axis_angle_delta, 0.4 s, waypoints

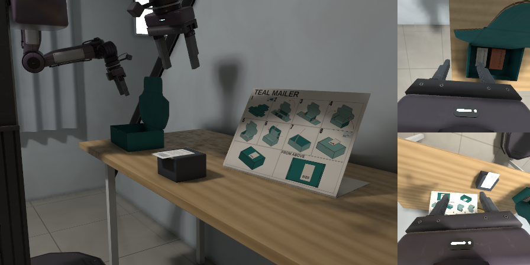R 209 -736 345, 32 11 -94, -32 95 0, 75. L 430 142 224, 34 -3 -94, -9 -100 0, 66. Base. Camera -241 -1481 329, 55 82 -17, 83 -56 0

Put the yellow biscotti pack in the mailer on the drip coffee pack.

right position: -0.1 -0.1 0.0; rotation: 0.99 -0.11 -0.10 0.1
left position: 0.0 0.0 0.0
base: 0.2 -0.5 2.8
